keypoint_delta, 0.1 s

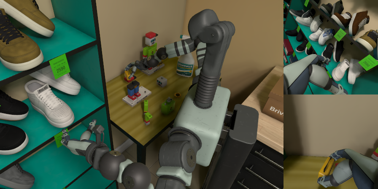R -79 847 1153, -60 76 -24, -37 0 93, 53, tips 12 5 105, 20 71 105, 5 71 105, -9 36 47. L -190 549 465, -16 12 98, 94 -30 19, 81, tips 13 10 103, 18 -89 104, 3 -89 105, -11 -90 102. Base. Camera 986, 1 66 75, 100 -1 0

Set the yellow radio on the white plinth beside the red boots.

R527486492480501536509501514t501518499i499491500m500491499r500500500 L500500500500500500500500500 B500500500
